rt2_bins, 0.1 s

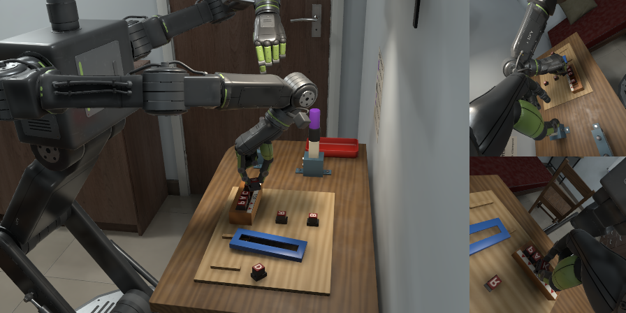R 471 5 96, -1 0 -100, -87 -49 1, 5, tips 15 33 124, 16 61 125, 7 45 63, -10 42 56, -22 41 51. L 426 218 283, 0 1 -100, -34 94 1, 20, tips 15 -22 124, 15 -71 125, 7 -43 74, -10 -40 66, -21 -39 60. Base. Camera 807 -883 625, -35 82 -44, 93 37 -5

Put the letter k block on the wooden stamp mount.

0 122 132 126 128 128 108 255 128 128 128 128 128 128 128 128 128 128 128 128 128 128 128 128 128 128 128 128 128 203 128 128 128 128 128 128 128 128 128 128 128 128 128 128 128 128 128 128
